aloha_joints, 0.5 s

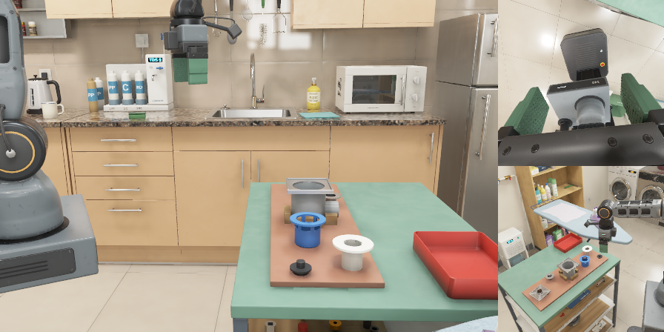R joints 3 -5 102 0 83 -3, 409 -18 354, 0 0 -100, 0 -100 0, 94. Torso joints 530. Base. Camera 125 -932 399, 40 88 -25, 91 -42 -1
[0.052, -0.086, 1.783, -0.001, 1.446, -0.052, 1.00, 0.530, 0.000, 0.000, 0.000]

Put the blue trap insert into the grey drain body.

[0.057, -0.080, 1.776, 0.000, 1.447, -0.057, 1.00, 0.530, 0.026, 0.001, 0.018]
